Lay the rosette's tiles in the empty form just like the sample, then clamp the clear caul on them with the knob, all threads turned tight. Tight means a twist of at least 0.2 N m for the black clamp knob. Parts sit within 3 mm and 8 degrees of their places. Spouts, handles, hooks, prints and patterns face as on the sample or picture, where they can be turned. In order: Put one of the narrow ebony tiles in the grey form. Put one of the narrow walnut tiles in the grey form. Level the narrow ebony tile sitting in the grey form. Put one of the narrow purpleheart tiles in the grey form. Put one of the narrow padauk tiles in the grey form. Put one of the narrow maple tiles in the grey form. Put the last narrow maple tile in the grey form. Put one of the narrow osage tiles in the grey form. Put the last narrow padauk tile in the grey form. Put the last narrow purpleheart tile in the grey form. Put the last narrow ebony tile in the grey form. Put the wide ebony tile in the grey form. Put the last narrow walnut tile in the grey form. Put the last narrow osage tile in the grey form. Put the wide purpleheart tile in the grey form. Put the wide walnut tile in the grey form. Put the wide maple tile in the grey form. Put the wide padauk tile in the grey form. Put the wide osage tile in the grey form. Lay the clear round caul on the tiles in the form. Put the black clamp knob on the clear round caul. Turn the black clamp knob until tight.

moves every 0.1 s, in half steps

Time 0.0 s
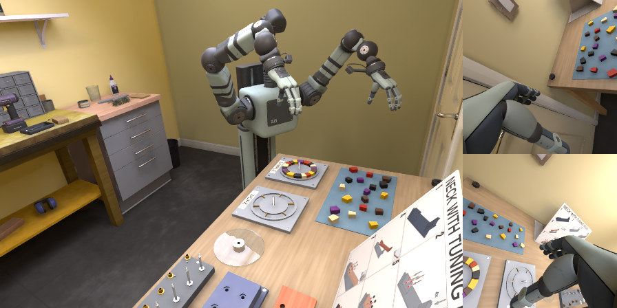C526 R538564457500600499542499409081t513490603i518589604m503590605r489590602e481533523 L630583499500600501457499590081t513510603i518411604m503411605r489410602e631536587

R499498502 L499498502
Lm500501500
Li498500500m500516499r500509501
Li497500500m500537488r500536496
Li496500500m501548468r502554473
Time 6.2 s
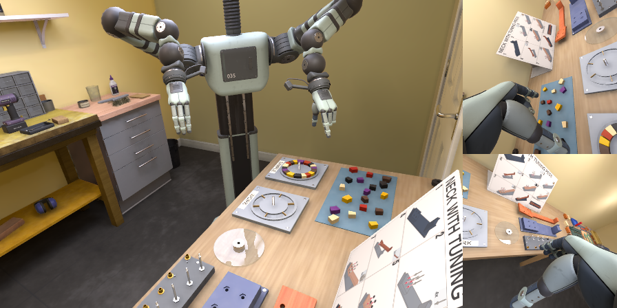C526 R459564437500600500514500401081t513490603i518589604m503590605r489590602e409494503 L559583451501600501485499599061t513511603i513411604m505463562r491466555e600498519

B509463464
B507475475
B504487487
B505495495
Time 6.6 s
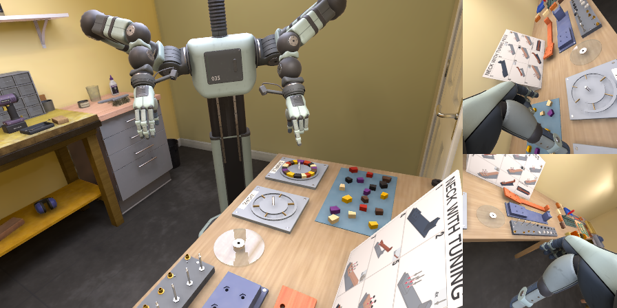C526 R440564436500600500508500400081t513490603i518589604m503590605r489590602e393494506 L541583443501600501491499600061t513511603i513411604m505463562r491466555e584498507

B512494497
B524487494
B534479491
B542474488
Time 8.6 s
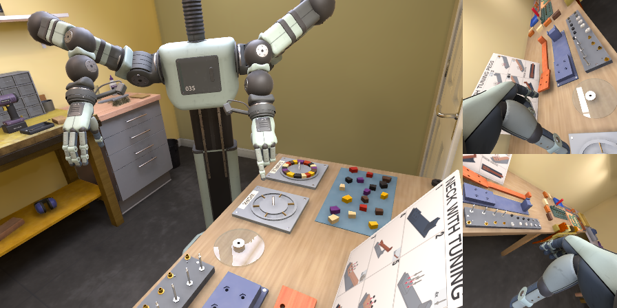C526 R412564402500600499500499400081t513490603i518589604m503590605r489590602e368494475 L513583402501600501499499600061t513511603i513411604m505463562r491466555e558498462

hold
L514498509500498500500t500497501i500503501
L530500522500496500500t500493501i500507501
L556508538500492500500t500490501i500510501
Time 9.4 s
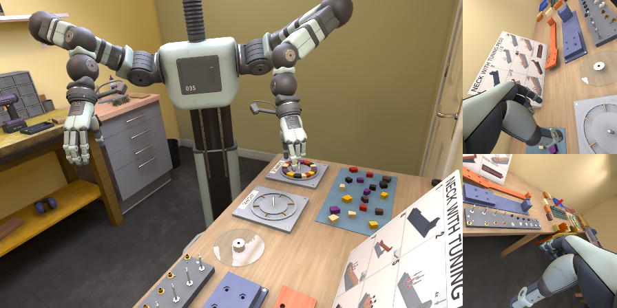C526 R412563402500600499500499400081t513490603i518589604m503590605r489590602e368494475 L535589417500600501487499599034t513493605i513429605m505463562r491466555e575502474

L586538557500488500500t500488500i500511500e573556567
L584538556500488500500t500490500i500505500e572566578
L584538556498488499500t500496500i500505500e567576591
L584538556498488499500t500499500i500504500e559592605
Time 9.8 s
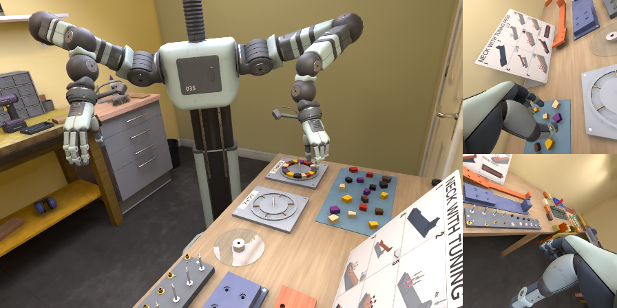C526 R412564402500600500500500400081t513490603i518589604m503590605r489590602e368494475 L552597428500600500479500598020t513483605i513437605m505463562r491466555e590516491

L586540557500488500500t500502500i499500500
L578540554500488500500t501489498i501510498m500500499r500500499
L574540553500490500500t500499500i500501500m500501500r501500500e500644621
L576540554500490500500t500495499i500504499m500501500
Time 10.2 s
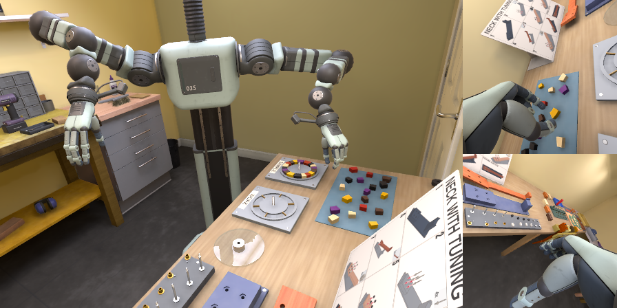C526 R412563402500600499500499400081t513490603i518589604m503590605r489590602e368494475 L569606439499600500471500596013t513479604i513443605m505464562r492466555e596545518

L583542558501488498500t499503501i499497501m500500501r500500501
L579540557501488498500
L577538556501490498500
L563530544498494499500
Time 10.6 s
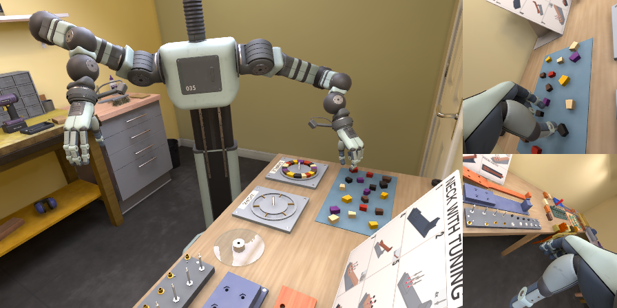C526 R412564402500600500500500400081t513490603i518589604m503590605r489590602e368494475 L586615451500600500464500593017t513481605i513440605m505464563r491466556e587562539

L544520531498496499500
L522510516
hold
hold
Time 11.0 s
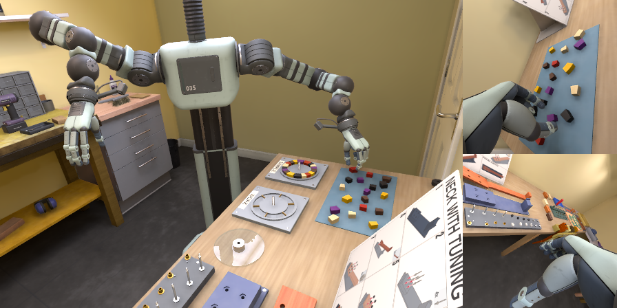C526 R412564402500600500500500400081t513490603i518589604m503590605r489590602e368494474 L590617454500600500463500593017t512481605i513440605m505464563r491466556e583564545

hold
hold
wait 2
L497496503
hold
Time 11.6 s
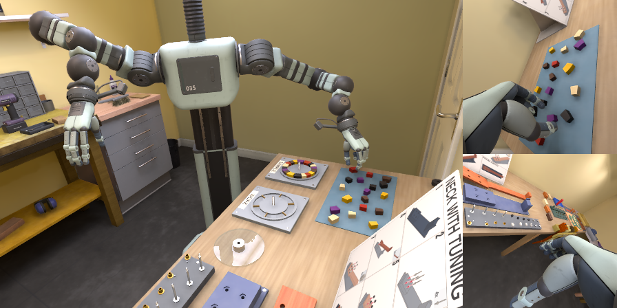C526 R412564402500600499500500400081t513490603i518589604m503590605r489590602e368494475 L590616454500600500463500593017t512481605i513440605m505464563r491466556e584564545

hold
hold
L496504500
L492512499e496510494
L492522499e492516497
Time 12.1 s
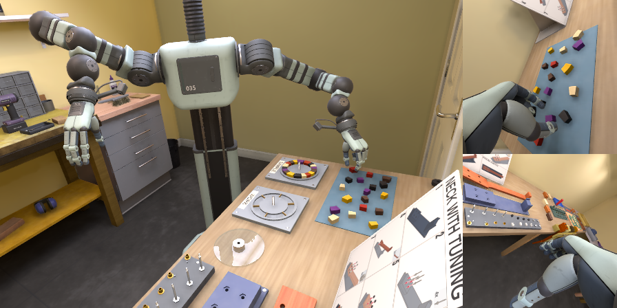C526 R412564402500600499500499400081t513490603i518589604m503590605r489590602e368494475 L589618454500600500463500593017t512481605i513440605m505464563r491466556e583565545

L493532502e490516498
L495540502e489518502
L497540501e486520503
L499532502500500500500e489516500
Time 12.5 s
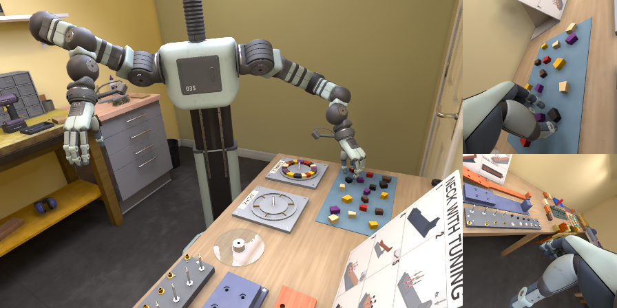C526 R412564402500600500500500400081t513490603i518589604m503590605r489590602e368494475 L588626453500600500463500593017t512481605i513440605m505464563r491466556e581569546

L499520502
L499510502
hold
hold
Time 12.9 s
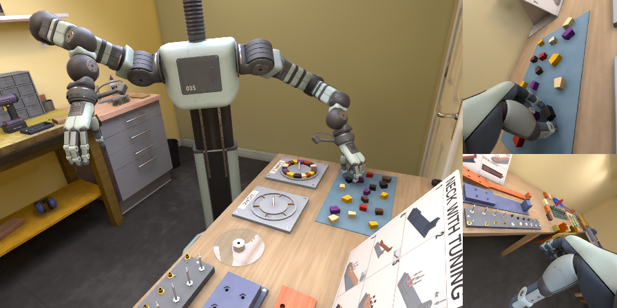C526 R412564402500600500500500400081t513490603i518589604m503590605r489590602e368494474 L588629453500600500463500593017t512481605i513440605m505464563r491466556e580570546

hold
Lt500495500i500504500
Lt500493500i500505500
Li500505500
Lt500494500i500505500
Lt500495500i500505500
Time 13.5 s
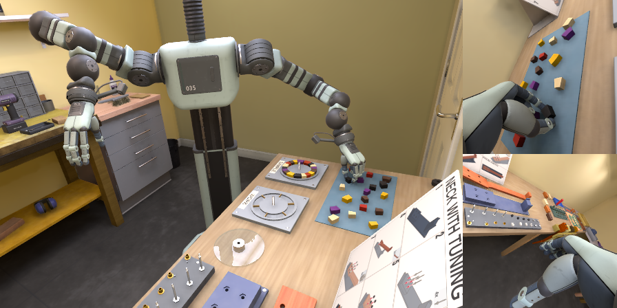C526 R412564402500600500500500400081t513490603i518589604m503590605r489590602e368494475 L588629453500600500463500593008t513475605i513446606m505464563r491466556e580570546

Lt500498500i500502500
Lt501494498i501506498m500500499r500500499
Lt501489496i502511496m500500497r500500497
Lt501485495i502515495
Li502513495m500500497
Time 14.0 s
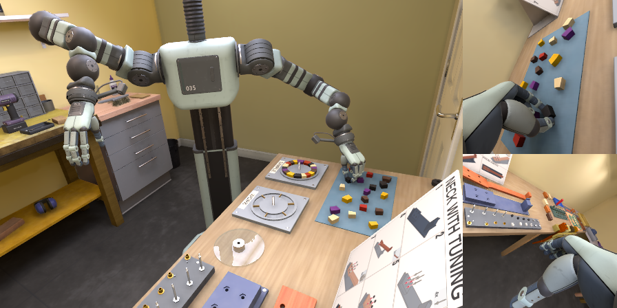C526 R412564402500600500500500400081t513490603i518589604m503590605r489590602e368494474 L588629453500600500463500593005t513473604i513447605m505463561r491466553e580570546

L497490501t501485495i502514495m500500497r500500498
L497472501r500500498
L481454495500516500500i502513496m500500497r500500498
L452442486500542500500e527470480
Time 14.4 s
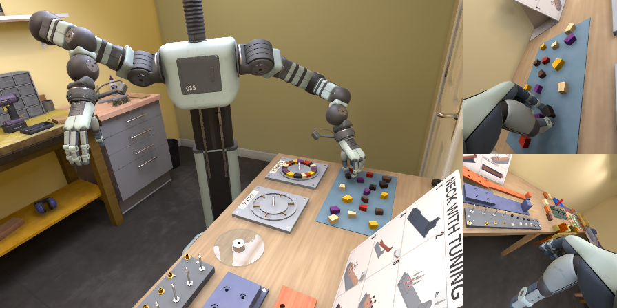C526 R412564402500600499500499400081t513490603i518589604m503590605r489590602e368494474 L587624453500600500467500594005t512473604i513447605m506463558r491466551e582567545

L425440477500562500500m500500497r500500498e531468467
L412444472500572500500e534464453
L407450470500576500500e537458439
L403458469500578500500m500500498r500499498e538452425
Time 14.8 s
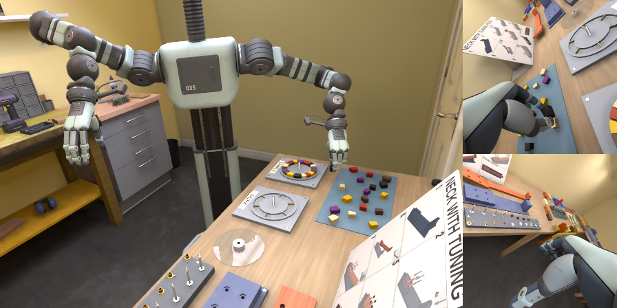C526 R412563402500600499500499400081t513490603i518589604m503590605r489590602e368494474 L569612447500600500517500599005t512473604i513447605m506463555r491466549e589560536

L399466467500578500500
L399470467500578500500
L400476470500576500500
L409482471500570500500i503514495m500499499r500499499
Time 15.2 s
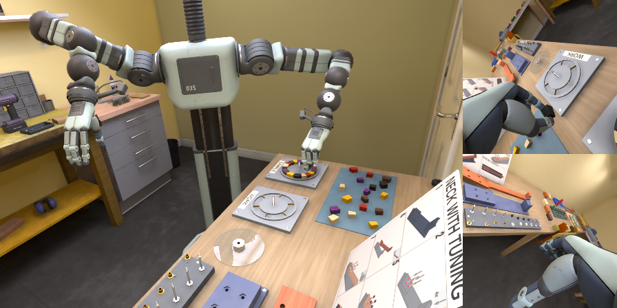C526 R412564402500600500500500400081t513490603i518589604m503590605r489590602e368494475 L549606440500600501567499574005t512473604i513447605m506463553r491465548e596541514

L412488472499566502500e478366364
L406496472499570502500e450398354
L397506468499574502500e430430348
L395518468499574502500e412460350
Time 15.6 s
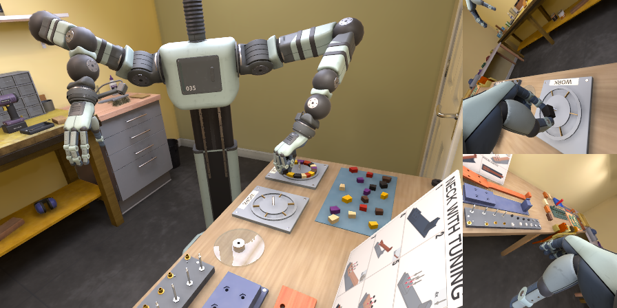C526 R412563402500600499500499400081t513490603i518589604m503590605r489590602e368494475 L529605433501600501595499531005t512473604i514447605m506462552r491464547e588517484

L400532470499570502500e403490364
L412548474500560500500t503486495i501514495e404514384
L427558479500546500500
L451552488499526502500
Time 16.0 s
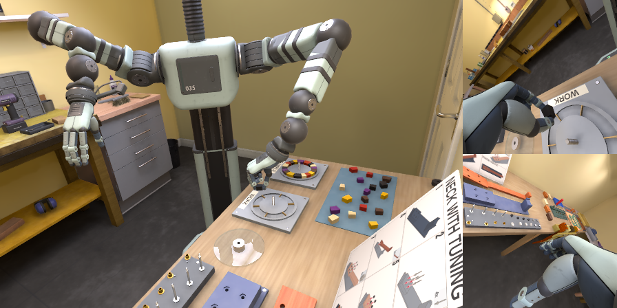C526 R412564402500600500500500400081t513490603i518589604m503590605r489590602e368494475 L511615426501600502599499487006t513473604i514447605m506462552r491464547e568519459

L474536495
L492516499
L499504502
hold
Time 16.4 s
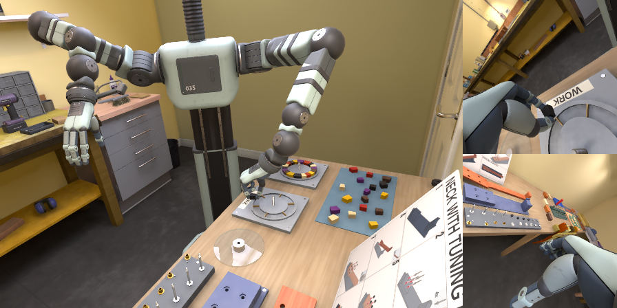C526 R412564402500600499500499400081t513490603i518589604m503590605r489590602e368494475 L507620426500600501598500483006t513473604i513447605m506462552r491464547e564522456

hold
hold
hold
L504498501
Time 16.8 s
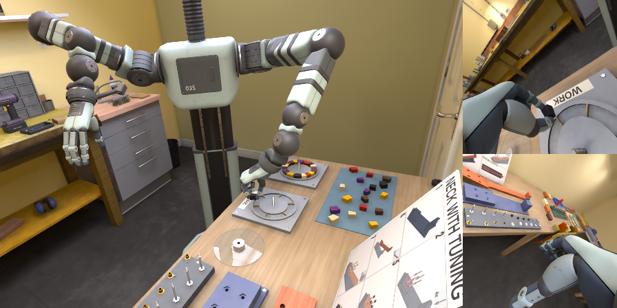C526 R412564402500600500500500400081t513490603i518589604m503590605r489590602e368494475 L507620425500600501599500483006t513473604i513447605m506462552r491464547e564522456

hold
hold
hold
L506512507499492508500
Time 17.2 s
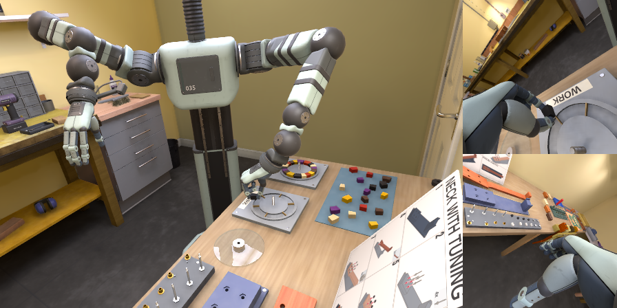C526 R412564402500600500500500400081t513490603i518589604m503590605r489590602e368494475 L507620425500600501599500483006t513473604i513447605m506462552r491464547e565522456

L512524513499486515500
L513526511500490517500
L509518503501496513500
L507510498
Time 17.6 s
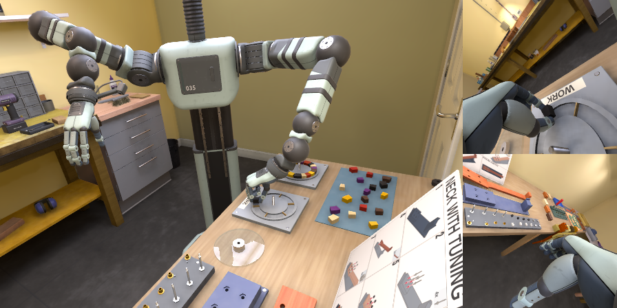C526 R412563402500600499500499400081t513490603i518589604m503590605r489590602e368494475 L509625427490599501599510490006t513473604i513447605m506462552r491464547e570528459

L504504500
L500504500496500492500
L497504501495500485500
L496504500497500486500
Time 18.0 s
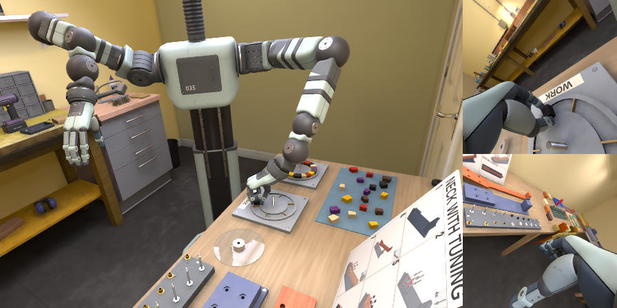C526 R412564402500600500500500400081t513490603i518589604m503590605r489590602e368494475 L510626426494600499599506490006t513473604i513447605m506462552r491464547e568527458

L496504500500500489500
L497504501
hold
hold
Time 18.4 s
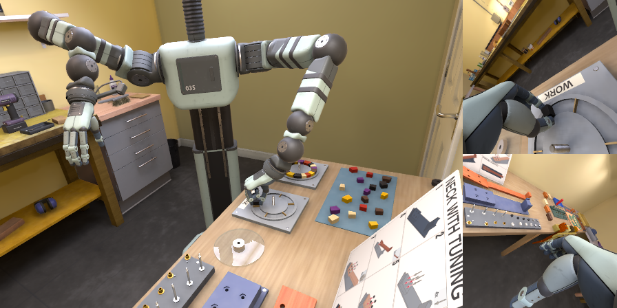C526 R412564402500600500500500400081t513490603i518589604m503590605r489590602e368494475 L509626426499600499599501490006t513473604i513447605m506462552r491464547e567526457

L501500503
hold
hold
hold
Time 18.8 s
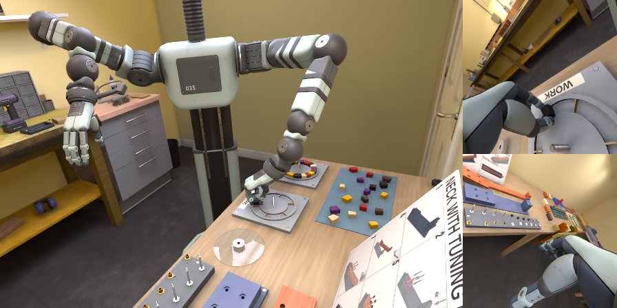C526 R412564402500600500500500400081t513490603i518589604m503590605r489590602e368494475 L509626426499600499599501490005t513473604i513447605m506462552r491464547e567526457

L499498502
hold
hold
L501500503
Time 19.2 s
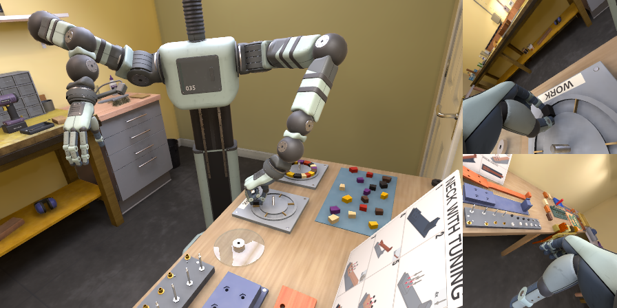C526 R412564402500600500500500400081t513490603i518589604m503590605r489590602e368494475 L509626426499600499599501490006t513473604i513447605m506462552r491464547e567526457

Lt502487496
Lt501494498i500507498
Lt500501500i500500501
Li500499500
hold
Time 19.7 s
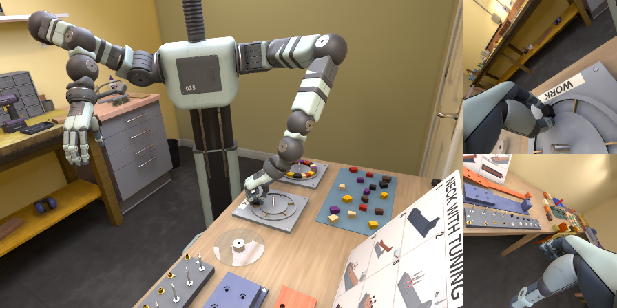C526 R412564402500600499500499400081t513490603i518589604m503590605r489590602e368494475 L509626426499600499599501490008t513474604i513446606m506462552r491464547e567526457

Lt500501500i500500499
Lt500502500i500499500
Lt500506500i500495500m500500501r500500501
Lt500507500i500494500m500501505r500501504
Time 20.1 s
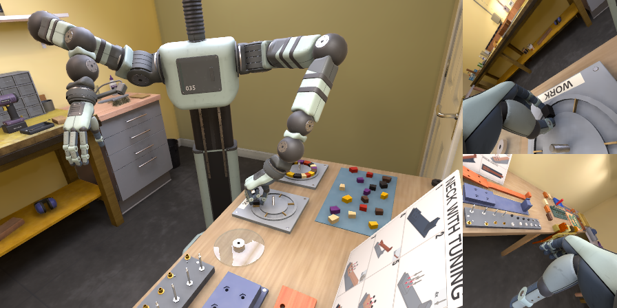C526 R412564402500600500500500400081t513490603i518589604m503590605r489590602e368494475 L509626426499600499599501490010t513476604i513444605m506462552r491464547e567526457

Lt500507500i500496500
Lt500506500i500499500m500500505r500501505
L499490502t500502500m500500505r500501505
L501476503t500499500m500500505
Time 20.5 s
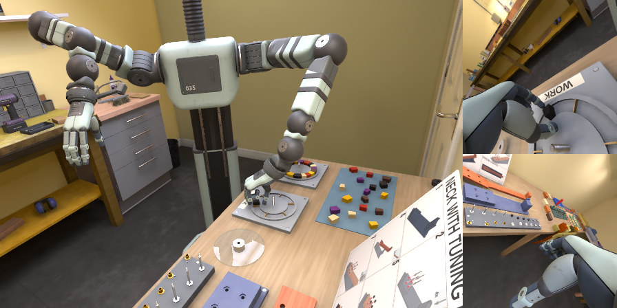C526 R412564402500600500500500400081t513490603i518589604m503590605r489590602e368494475 L509625426499600499599501490019t513483604i513440605m506463559r492466553e567526457

L516454502500492500500
L535432502500476500500r500500501
L557428502500460500500
L576438502500446500500
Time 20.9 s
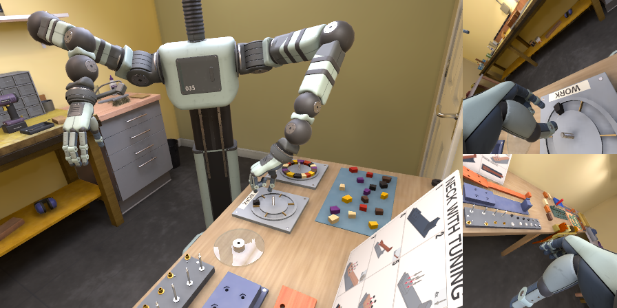C526 R412564402500600500500500400081t513490603i518589604m503590605r489590602e368494475 L516613426499600499600501506017t513481604i513440605m506463562r492466555e575518466

L591456502500438500500
L600470501500434500500e565514596
L603484499500434500500e557528595
L603496499502434501500e547538592
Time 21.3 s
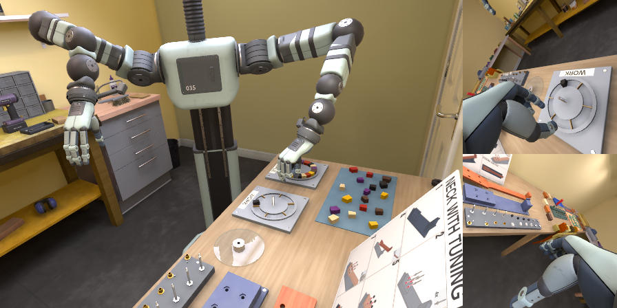C526 R412564402500600500500500400081t513490603i518589604m503590605r489590602e368494475 L537606426499600499586501551017t513481604i513440605m506463562r492466555e590520487

L600504501502434501500
L602510501501436498500
L601514499501438498500
L600520501501438498500
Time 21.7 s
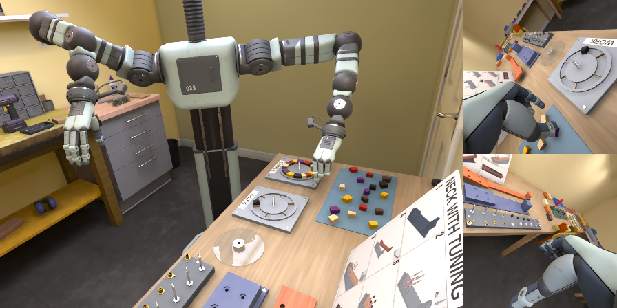C526 R412564402500600500500500400081t513490603i518589604m503590605r489590602e368494475 L558609426500600499553501585017t513481604i513440605m506463562r492466555e596531504

L598526500500438500500
L596532499500440500500
L592538500500446500500
L587542500501450498500
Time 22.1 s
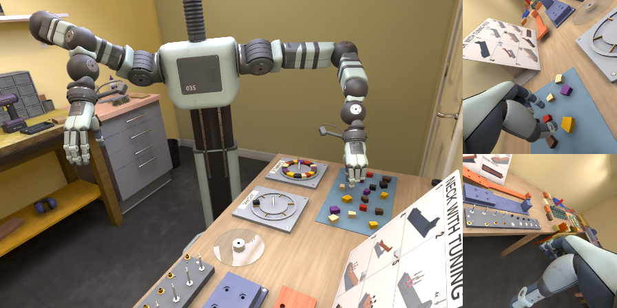C526 R412563402500600499500499400081t513490603i518589604m503590605r489590602e368494475 L579616425499600500512500599017t513481604i513440605m506463562r492466555e596538512

L570540500501462498500
L545530499500480500500
L521518501
hold
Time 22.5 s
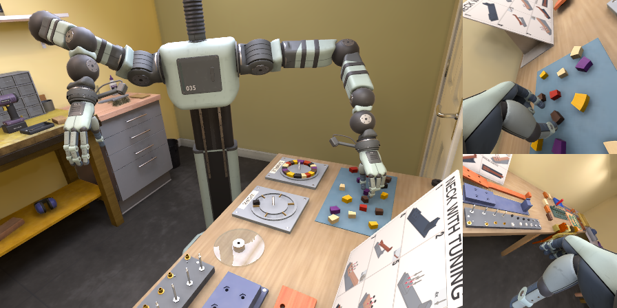C526 R412564402500600500500500400081t513490603i518589604m503590605r489590602e368494475 L590623425499600500494500600017t513481604i513440605m506463562r492466555e596536509

L499498504
hold
hold
hold
hold
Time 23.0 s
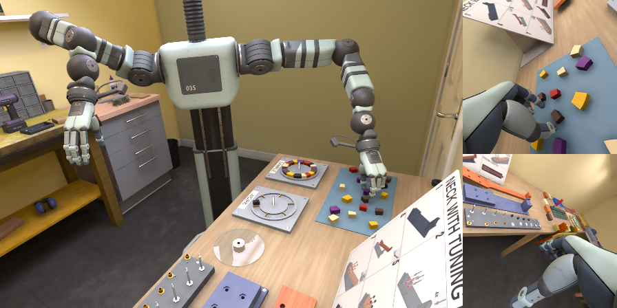C526 R412564402500600499500499400081t513490603i518589604m503590605r489590602e368494475 L590623425500600500494500600017t513481604i513440605m506463562r492466555e596536509

L497496503
L496496505
hold
hold
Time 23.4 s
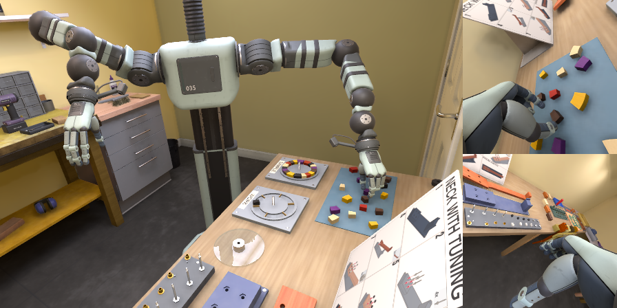C526 R412564402500600500500500400081t513490603i518589604m503590605r489590602e368494475 L590623425500600500494500600017t513481604i513440605m506463562r492466555e596536509

L497500501
L497506501
L499512504
L499518504500502500500
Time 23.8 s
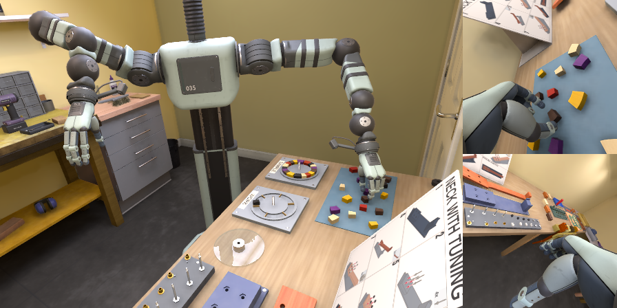C526 R412564402500600500500500400081t513490603i518589604m503590605r489590602e368494475 L590625425500600500494500600017t513481604i513440605m506463562r492466555e596535507

L497520501
L497516503
L499510504
hold
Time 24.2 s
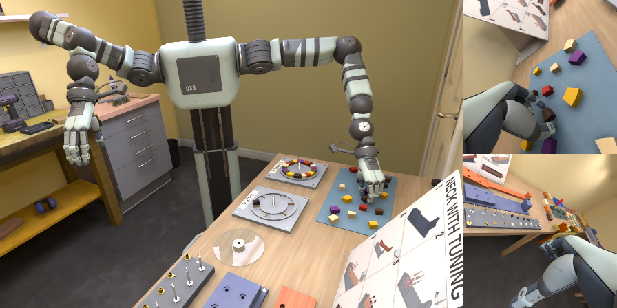C526 R412564402500600500500500400081t513490603i518589604m503590605r489590602e368494475 L590628425500600500495500600017t513481604i513440605m506463562r492466555e596533503

hold
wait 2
Li500502500
Lt500496500i500505500
hold
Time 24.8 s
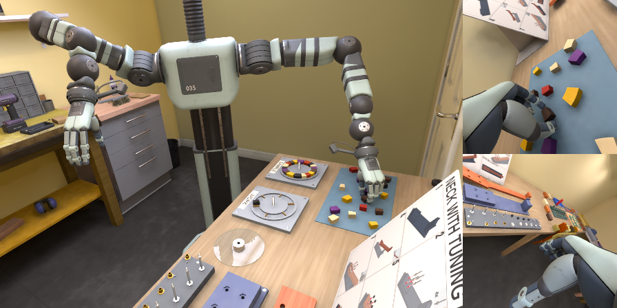C526 R412564402500600500500500400081t513490603i518589604m503590605r489590602e368494475 L590628425500600500495500600014t513480604i513443605m506463562r492466555e596533503

Li500505500
Lt500497500i500505500
Lt499497500i500505500
Lt499497500i500506500
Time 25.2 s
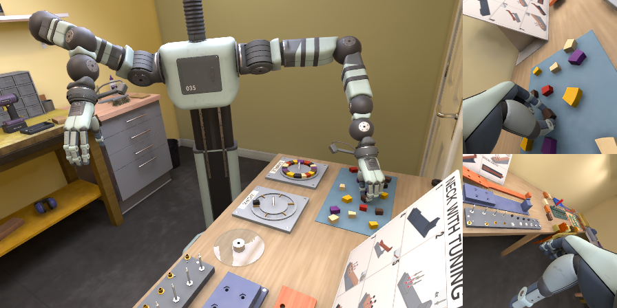C526 R412564402500600500500500400081t513490603i518589604m503590605r489590602e368494475 L590628425500600500495500600009t513477604i513448606m506463562r492466555e596533503

Lt499500500i500502499
Lt501495499i501507498m500500499
Lt501489497i502511496m500500497r500500497
L499496502t502485496i502513495
